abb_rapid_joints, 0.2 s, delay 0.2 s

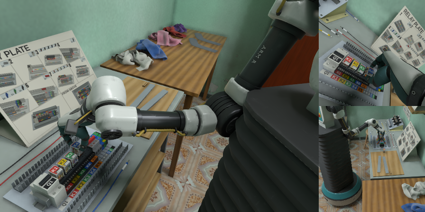R joints 12 1 90 -23 -73 43, 494 -305 875, 1 0 -100, 75 -66 1, 14, tips 15 25 124, 16 63 126, 7 45 63, -10 43 56, -22 42 51. Torso joints 441. Base. Camera 452 144 1322, -33 -75 -57, -94 33 11
MoveAbsJ [11.6,1.3,89.8,-23.4,-72.9,42.8], vmax, fine, tool0;
g_MoveTo 14.1;
Set_thumb [15.1,24.9,124.3];
Set_index [16.2,63.0,125.6];
Set_middle [6.7,44.9,62.6];
Set_ring [-10.4,43.3,55.6];
Set_little [-22.1,41.9,51.1];
Set_torso [441.0];
Set_base [0.0,0.0,0.0];

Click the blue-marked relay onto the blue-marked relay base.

MoveAbsJ [11.4,1.1,88.8,-23.8,-72.0,43.7], vmax, fine, tool0;
g_MoveTo 0.0;
Set_thumb [16.7,40.9,120.4];
Set_index [18.1,47.5,120.9];
Set_middle [6.7,45.0,62.5];
Set_ring [-10.2,42.8,55.6];
Set_little [-21.7,41.9,51.2];
Set_base [-0.1,-0.1,0.0];
